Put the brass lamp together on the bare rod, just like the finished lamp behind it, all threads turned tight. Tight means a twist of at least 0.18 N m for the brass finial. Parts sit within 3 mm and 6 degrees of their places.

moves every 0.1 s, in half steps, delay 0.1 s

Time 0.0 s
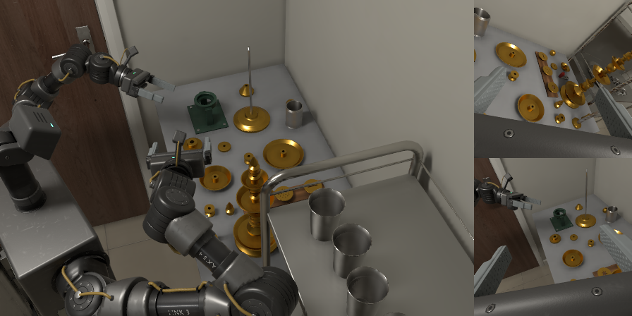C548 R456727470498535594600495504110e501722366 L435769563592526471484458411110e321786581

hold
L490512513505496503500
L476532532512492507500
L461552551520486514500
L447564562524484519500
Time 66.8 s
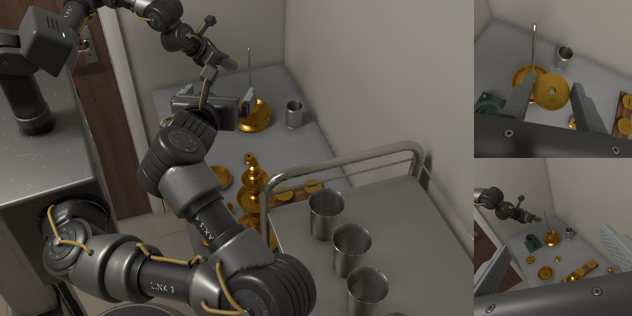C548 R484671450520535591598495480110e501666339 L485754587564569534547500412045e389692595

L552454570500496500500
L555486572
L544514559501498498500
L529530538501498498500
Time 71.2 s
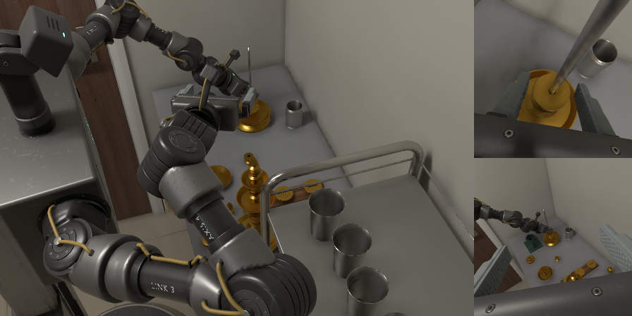C548 R484671450520535591598495480110e501666339 L499804604563569536550499413064e404718590

hold
hold
hold
L480478483
L460458465
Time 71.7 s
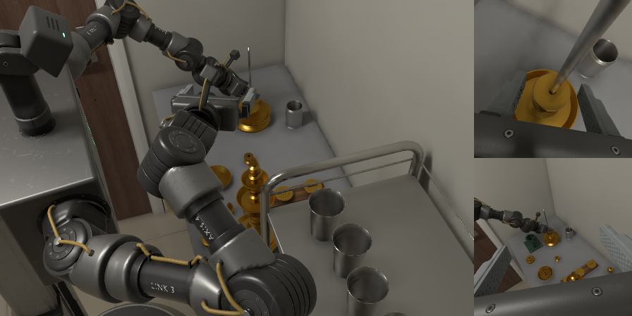C548 R484671450520535591598495480110e501666338 L498803603563569536550499413064e403717591

L450452440500502500500
L452462416500506500500
L462476399500508500500
L472490390500510500476e500498500
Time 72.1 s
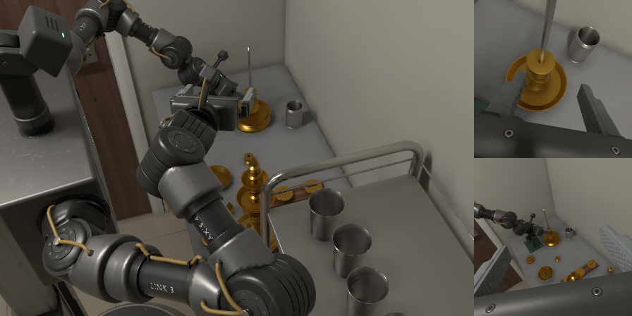C548 R483671450520535591598495480110e501666339 L487795585564569533547500411064e394713593

L481502387500510500500
L485506384500512500500
L486508382500512500500
L487508385500512500500
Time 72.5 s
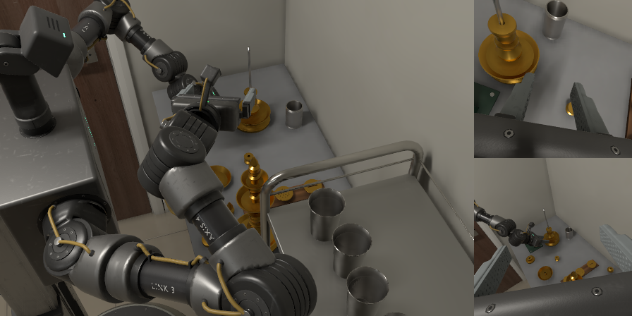C548 R484671450520535591598495480110e501666339 L484796565567569529540500409040e399716592

L488508383500512500500e552528479
L491508385500512500500e559530475
L494506385500512500500e564534470
L494506388500510500500e567540465
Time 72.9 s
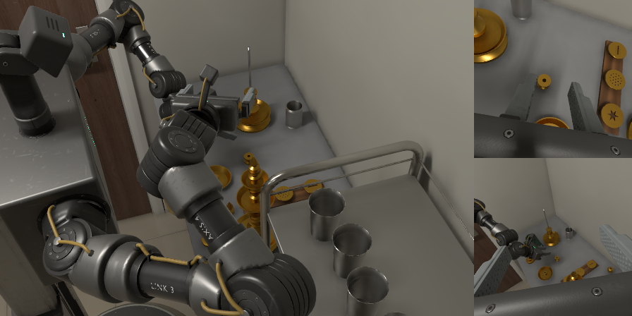C548 R484671450520535591598495480110e501666339 L482797542569569524533500406040e410722587

L495504411500508500500e553540469
L497504435500508500500e528546472
L498502448500506500500e495578476
L498502452498506499500e461612468
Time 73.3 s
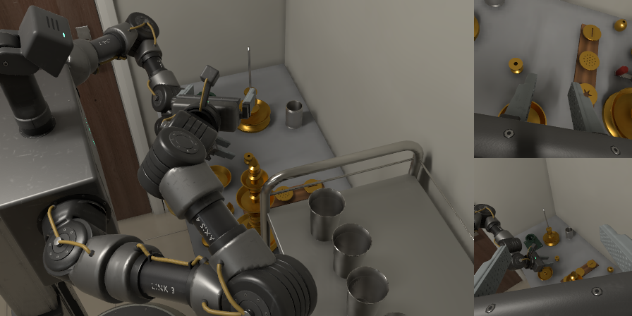C548 R484671450520535591598495480110e502666338 L481798525570568520527500404040e416733581

L497500450498506499500e437630458
L495498430501508498500e441630442
L494494404501508498500e477608428
L496494386501510498500
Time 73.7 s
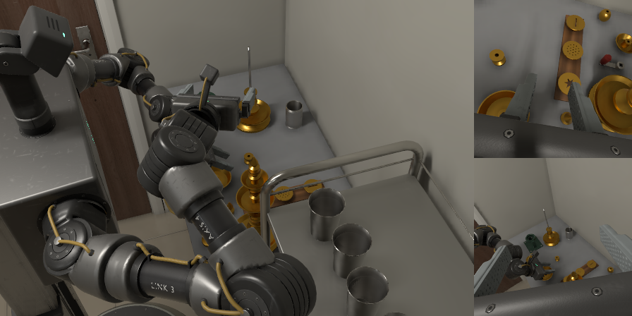C548 R483671450520535591598495480110e501666338 L479798513571568516523500403040e406758570

L499490381501510498500
L496490381501510498500
L490490383
L486488387
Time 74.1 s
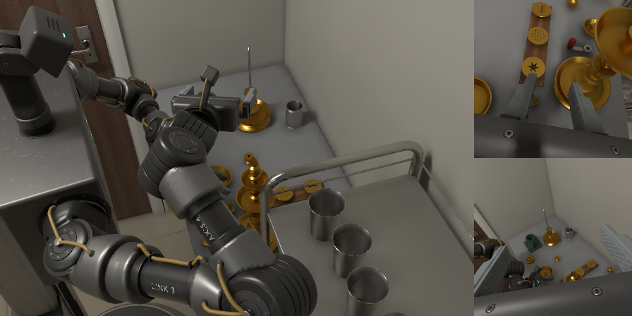C548 R484671450520535591598495480110e501666339 L478796487573568512517500401040e414770553

L482488389
L474498394500494500500
L473514405501488498500
L474548426501486498500
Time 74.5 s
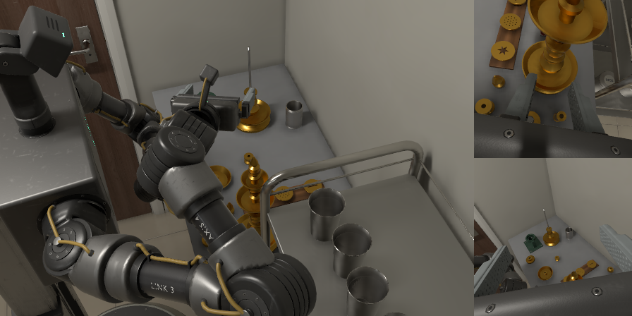C548 R484671450520535591598495480110e501666339 L472797466572567516522500402040e421778532

L478578450500488500500e536496451
L485592475498492499500e535488476
L493590489498494499500e533484487
L497576498499498502500e528486491
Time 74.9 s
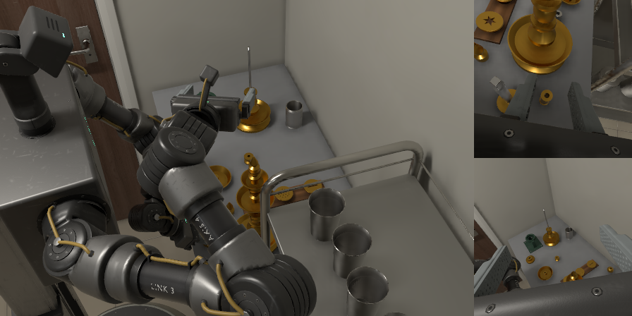C548 R484671450520535591598495480110e501666339 L470813461572566520527500404040e428776524

L497560498
L498534499
hold
hold
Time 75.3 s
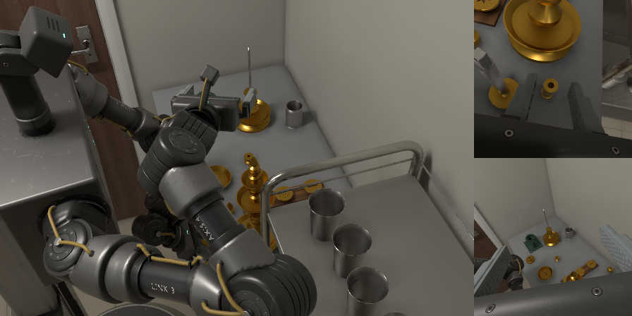C548 R484671450520535591598495480110e501666339 L470821461572567520527500404040e432774523

hold
hold
L506522501
L511542502
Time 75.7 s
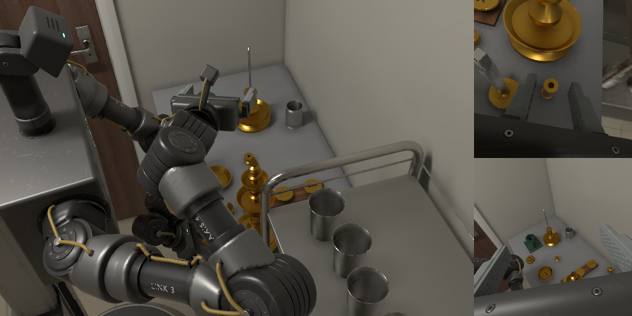C548 R483671450520535591598495480110e501666339 L470822461571567520527500404040e432773523

L514550504
L511548504
L510540503
L508528502
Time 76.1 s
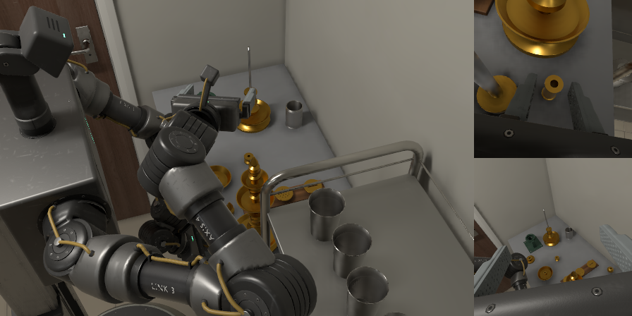C548 R484671450520535591598495480110e501666339 L472832462572567520527500404040e439769520

L503514502500498500500
hold
hold
L500500500500500500460
